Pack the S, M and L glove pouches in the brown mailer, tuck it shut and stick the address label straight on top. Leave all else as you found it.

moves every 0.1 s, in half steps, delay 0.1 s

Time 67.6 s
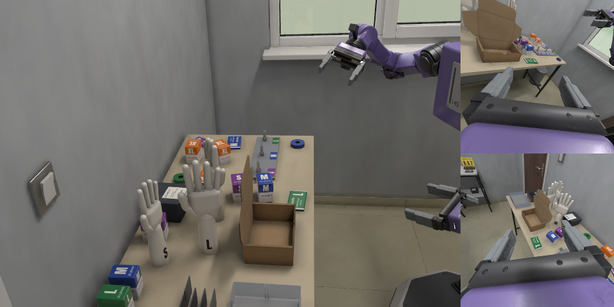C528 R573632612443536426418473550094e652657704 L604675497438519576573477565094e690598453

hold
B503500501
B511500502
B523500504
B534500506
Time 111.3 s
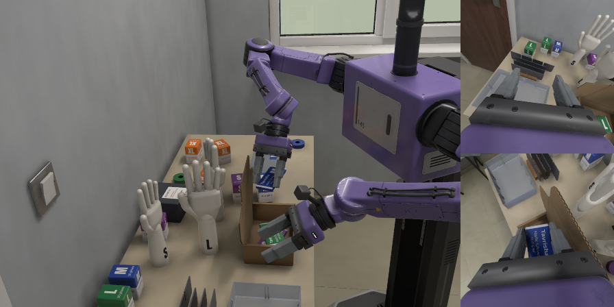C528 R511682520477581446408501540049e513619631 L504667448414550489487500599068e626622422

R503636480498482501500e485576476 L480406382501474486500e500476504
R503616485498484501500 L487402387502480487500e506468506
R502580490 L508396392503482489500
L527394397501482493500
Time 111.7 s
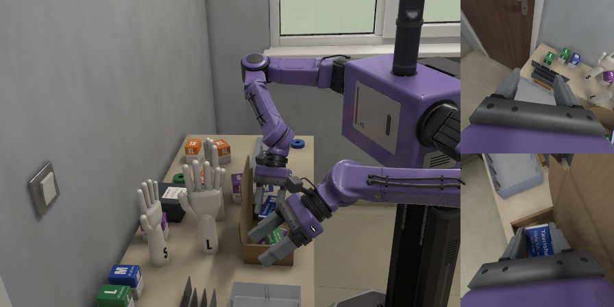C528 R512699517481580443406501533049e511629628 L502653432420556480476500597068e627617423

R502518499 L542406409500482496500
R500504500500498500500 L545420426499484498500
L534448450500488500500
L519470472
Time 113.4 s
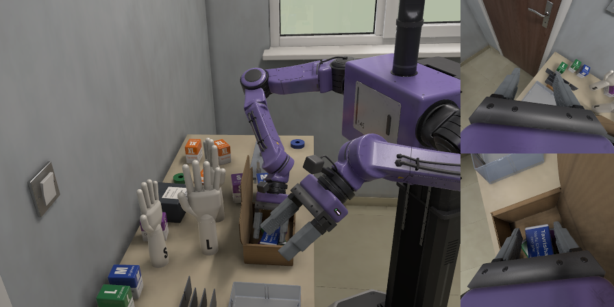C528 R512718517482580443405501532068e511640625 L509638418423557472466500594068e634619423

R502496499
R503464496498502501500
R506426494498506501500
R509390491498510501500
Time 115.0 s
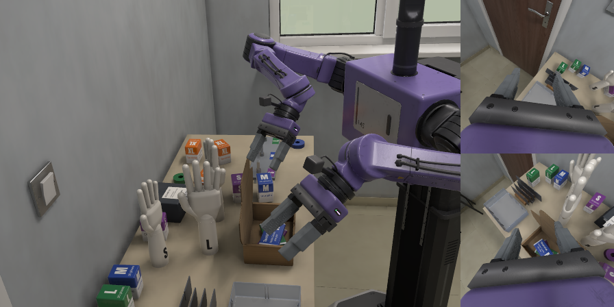C528 R505652524445567450433500574068e516609633 L509638418423557472466500594068e634619423

R475480518496512505500
hold
hold
R500500500
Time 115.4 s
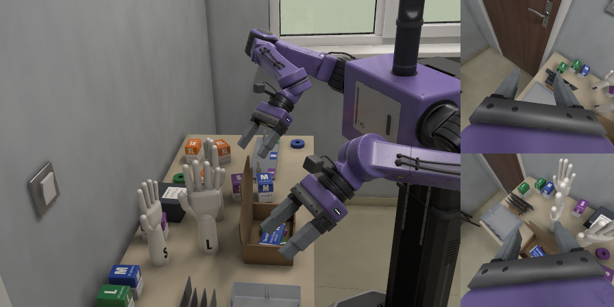C528 R502649526441565452437500577068e517609634 L509638418423557472466500594068e634619423

hold
B500500498
B500500492
B500500484
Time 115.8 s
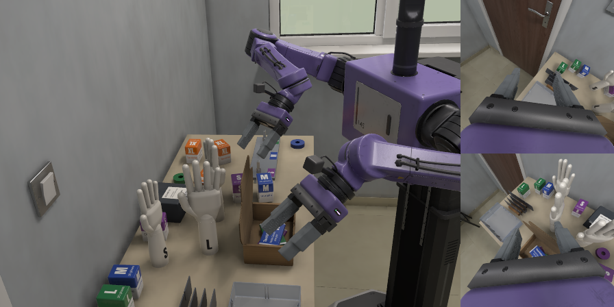C528 R502649526441565452437500578068e517608635 L508638418423557472466500594068e633619423

B500500475
R499500503 L497500504 B500500466
B500500458
B500500451
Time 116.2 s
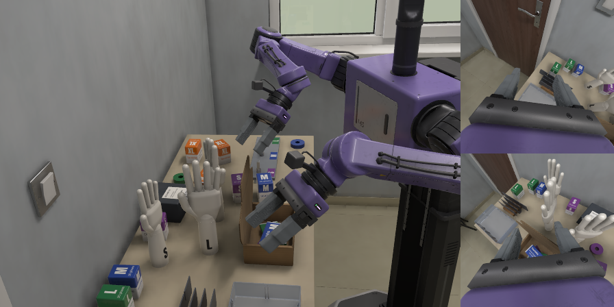C528 R499649538436565458445500584068e525608644 L495638429421557480476500597068e620618423

R499500503 B500500444
B500500438
R499500503 L499498503 B500500432
B500500427
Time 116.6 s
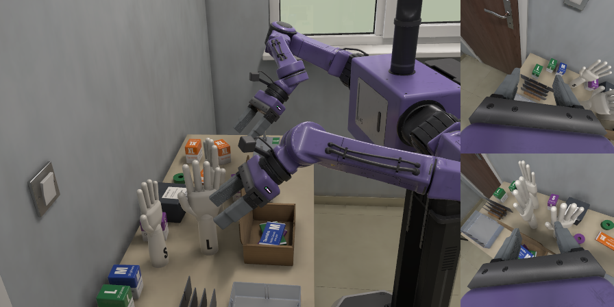C528 R498649560430565470461500592068e542609660 L474638454418557495493500600068e595618425

B500500423
L499500503 B500500420
B500500418
B500500416
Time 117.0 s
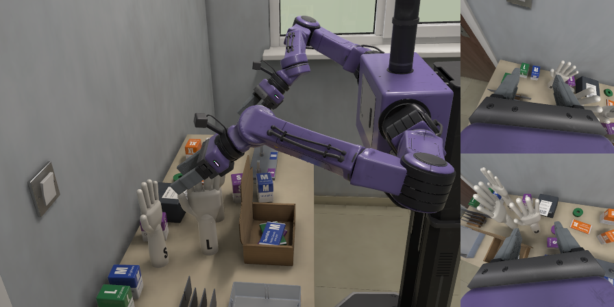C528 R500649585425565485480500598068e568609675 L455638486419558511514500599068e565618434

B500500415
B499500415
B499500417
R503498501 B500500419
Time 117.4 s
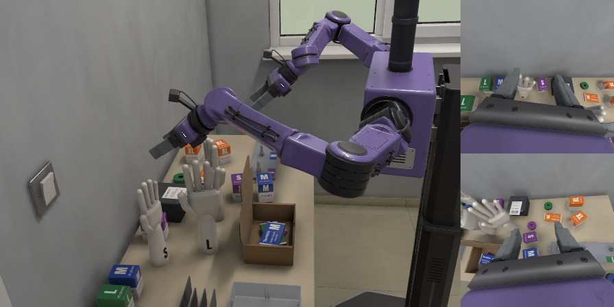C528 R512649617424565506508500600068e599609684 L442638534425558533541500591068e536618452

B500500422
B500500426
B500500430
B500500436
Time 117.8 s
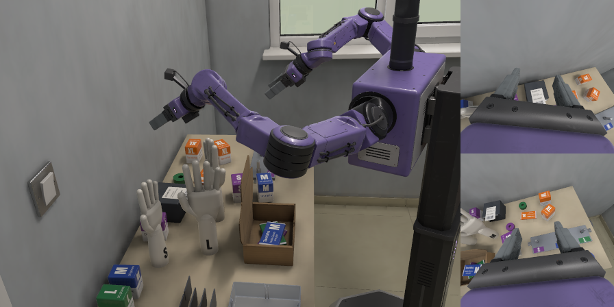C528 R526649637427565521528500596068e627609686 L441638570433558547558500582068e514618473

B500500442
R499500498 L501498497 B500500449
B500500456
L498500496 B500500464
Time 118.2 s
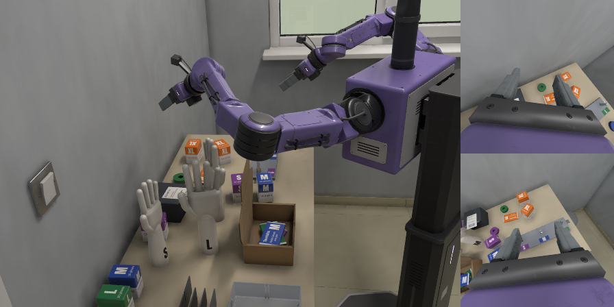C528 R541649651431565533543500590068e647609683 L445638599442558558571500571068e502618490

R499500498 B500500472
B500500481
L501500497 B500500489
R498500496 L500500496 B498500497
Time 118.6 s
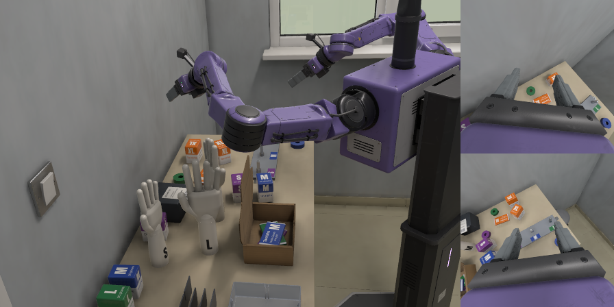C528 R548649657434565538550500586068e655609681 L449638612447558562576500565068e498618498

B490500500
B477500501
B465500500
B454500500
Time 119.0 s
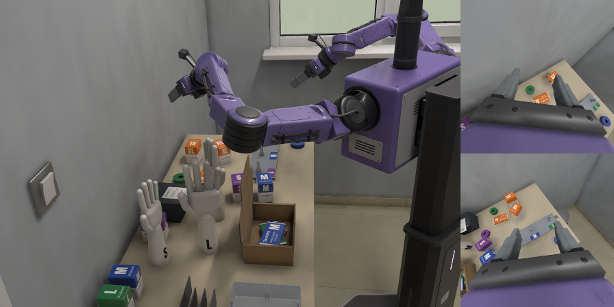C528 R552650651434565538550500586068e660609675 L453639606447558562576500565068e504619491

R508494494 B446500500
B439500500
B435500500
B434500500
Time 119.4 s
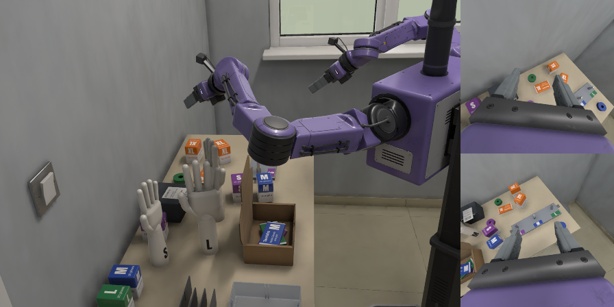C528 R569649631434565538550500587068e676608656 L470638586447558562576500565068e520619472

B436500500
B439500500
B445500500
B454500500
